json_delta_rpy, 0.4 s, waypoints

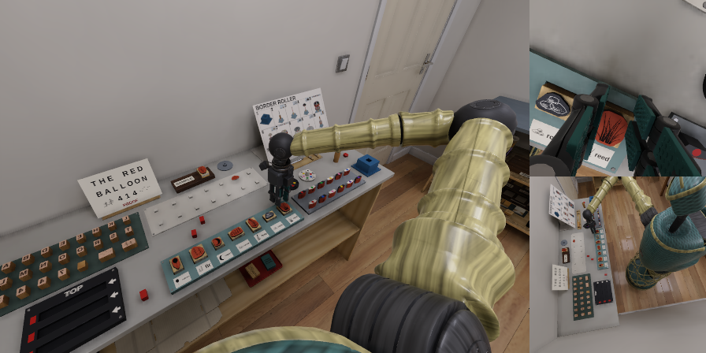R 554 -496 56, 0 0 -100, 4 -100 0, 30. Base. Head -40 40. Camera 116 -57 683, 59 -49 -65, -64 -77 0

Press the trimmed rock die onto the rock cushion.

{"arm": {"position": {"x": 87.5, "y": 10.0, "z": 4.3}, "rotation": {"roll": 0.0, "pitch": 0.1, "yaw": 26.4}, "grip": 0.37}}
